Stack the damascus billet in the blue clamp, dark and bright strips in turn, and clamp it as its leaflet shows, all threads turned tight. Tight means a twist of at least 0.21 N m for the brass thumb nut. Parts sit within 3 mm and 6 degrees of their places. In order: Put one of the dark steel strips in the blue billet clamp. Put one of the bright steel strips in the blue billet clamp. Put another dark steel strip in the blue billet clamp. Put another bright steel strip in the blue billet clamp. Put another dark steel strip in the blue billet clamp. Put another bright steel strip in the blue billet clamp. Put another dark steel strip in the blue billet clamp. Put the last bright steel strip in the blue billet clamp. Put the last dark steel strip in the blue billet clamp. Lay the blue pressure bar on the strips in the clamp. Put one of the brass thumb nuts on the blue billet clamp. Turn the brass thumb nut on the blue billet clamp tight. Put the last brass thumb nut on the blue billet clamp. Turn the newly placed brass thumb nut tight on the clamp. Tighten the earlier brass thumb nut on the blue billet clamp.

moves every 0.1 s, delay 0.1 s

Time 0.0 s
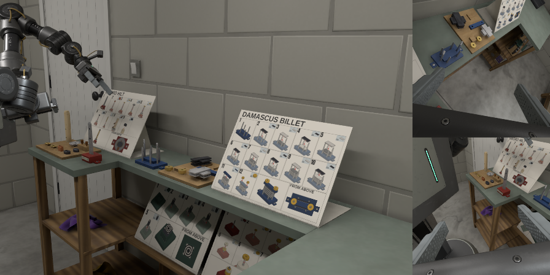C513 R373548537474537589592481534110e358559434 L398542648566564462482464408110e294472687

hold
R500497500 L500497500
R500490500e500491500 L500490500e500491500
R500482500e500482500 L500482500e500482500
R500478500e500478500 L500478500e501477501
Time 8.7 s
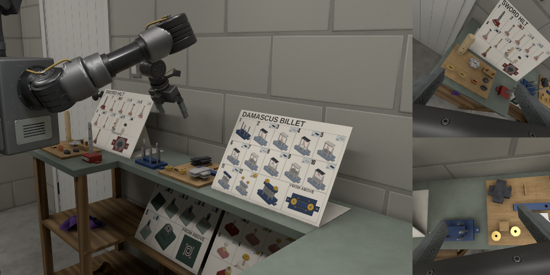C513 R469564631531585542580500440110e477490551 L292533684560564548579464449110e218462602

R501501500500503500460
R502502500499506500460
R504504501499511501460
R505506502498515502460e490491519
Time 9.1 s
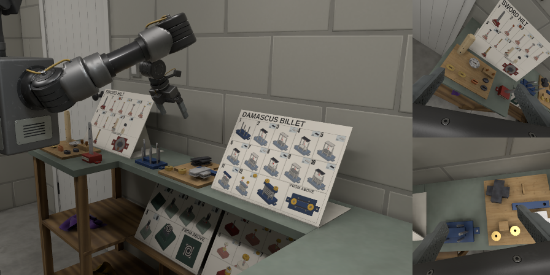C513 R470565631534585540577500436100e476489553 L292533684560564548579464449110e218462602

R507507502498518502460e486487521
R507507502498519502468e486490522
R507507501499519502500e490497521
R507507501499519503500e489496520
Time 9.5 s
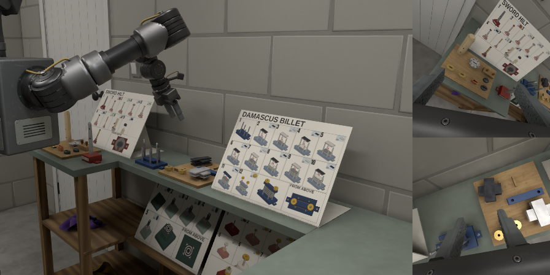C513 R472568632540587528557501418047e471486561 L292533684560564548579464449110e218462602

R508507501499519503500e486493520
R508507501499519503500e488496518
R507506501499519503500
R507507501499519503500e490501518
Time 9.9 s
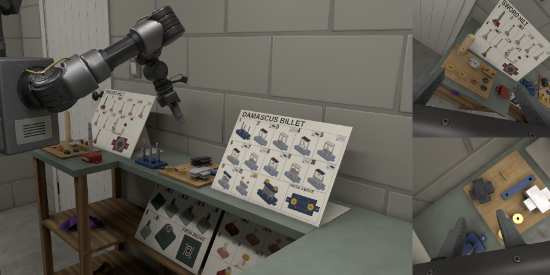C513 R476571632542589516533501406047e467484569 L292533684560564548579464449110e218462602

R507507502499519503500e488498518
R507507501500519503500e490501516
R506507501500519503500
R506507501500519503500
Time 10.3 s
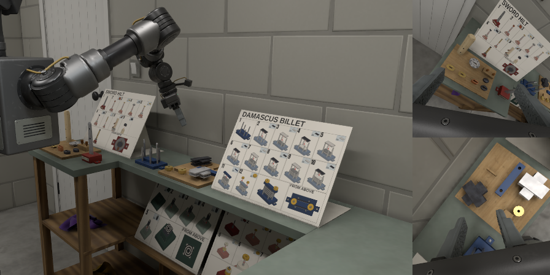C513 R479574633540592502501501400047e462485578 L292533684560564548579464449110e218462602

R506507501501518503500
R507507501501519502500
R507507501501519502500e496508512
R506507501501519503500e492503513
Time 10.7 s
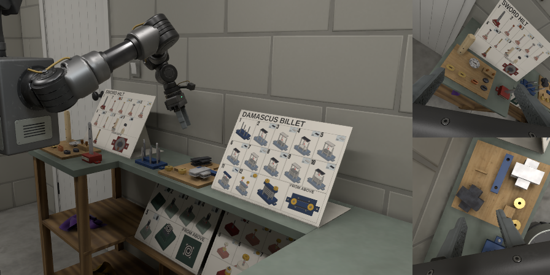C513 R481577634536593493477502403047e461489582 L292533684560564548579464449110e218462602

R506507501501518503500e493504511
R506506501501518502500
R506507501502519502500
R506507501502519502500
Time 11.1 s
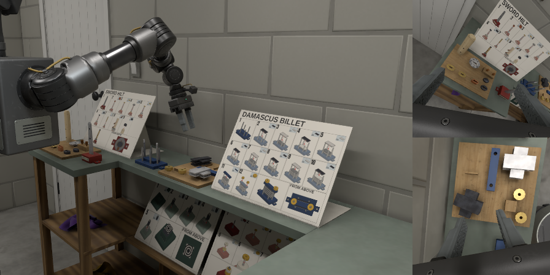C513 R484580634529595485449502414047e459493587 L292533684560564548579464449110e218462602

R506507500502519502500
R506507501502519502500
R505507502503519502500e497508508
R505507502503519502500e496506508
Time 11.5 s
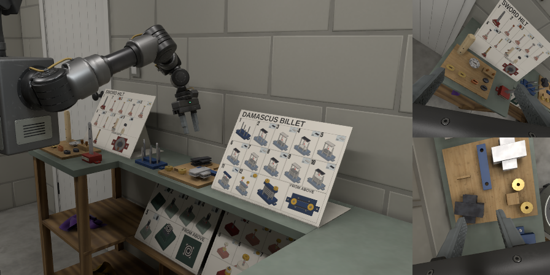C513 R487583635521596481427503432047e458498591 L292533684560564548579464449110e218462602

R505507501503519501500
R505507502503519501500
R506507502503519501500
R506507502503519501500
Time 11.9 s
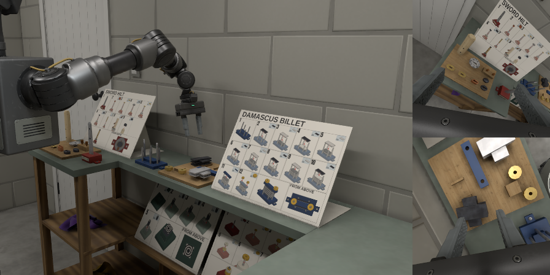C513 R488585636515597481412504452047e458501593 L292533684560564548579464449110e218462602

R506508501503519501500
R505507502503519501500e499510504
R505507502503519501500e498507504
R504506503503518500500
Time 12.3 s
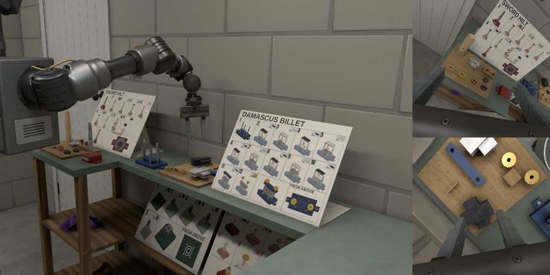C513 R491589636507598482402504482047e457507595 L292533684560564548579464449110e218462602

R505507502503519500500
R505507502503519500500
R505507502503519499500e502509501
R505507503503519499500e502507500
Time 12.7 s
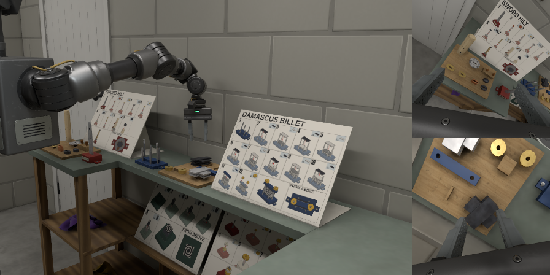C513 R493591637503599484400504506047e458511596 L292533684560564548579464449110e218462602

R505508503503519499500e502507500
R505507504503518499500
R505506504503518499500
R504507503503519499500e504505497
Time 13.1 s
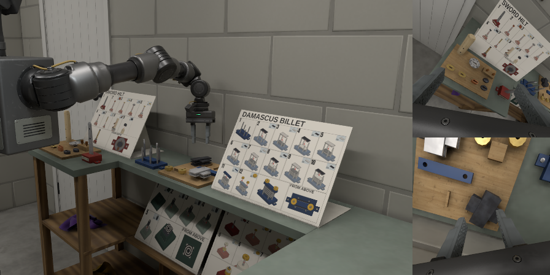C513 R495594639501599488406505534047e458514597 L292533684560564548579464449110e218462602

R504507502503519498500
R503507501503519498500
R502507502502519498500
R500507502502519498500
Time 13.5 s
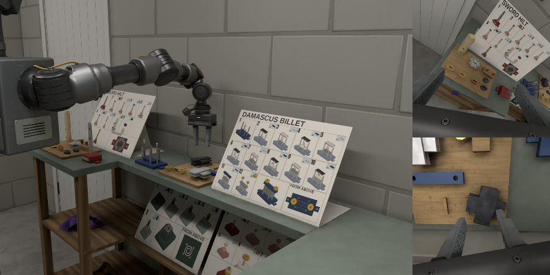C513 R496598640500600492419505559047e460516595 L292533684560564548579464449110e218462602

R498507502502519497500
R499507500502519497500
R499507500502518498500
R499507501502517498500
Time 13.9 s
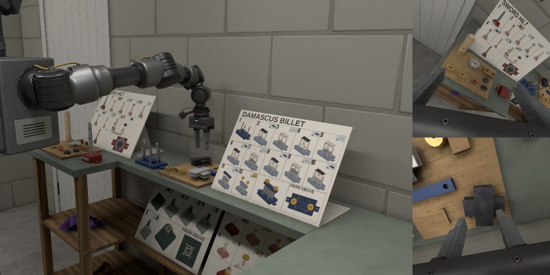C513 R496601640502600495441506581047e463520592 L292533684560564548579464449110e218462602

R499505502501513498500
R499503501501508499500
L499500500
R500500500500501500500
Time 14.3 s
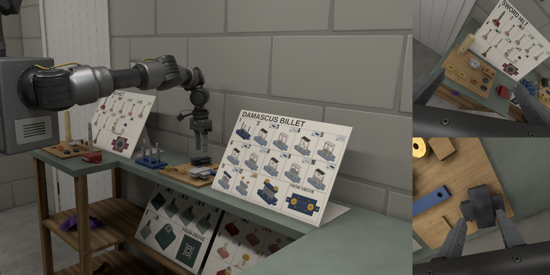C513 R495603641503600496453505588047e464521592 L292533684560564548579464449110e218462602

hold
hold
R500506500
R500512500
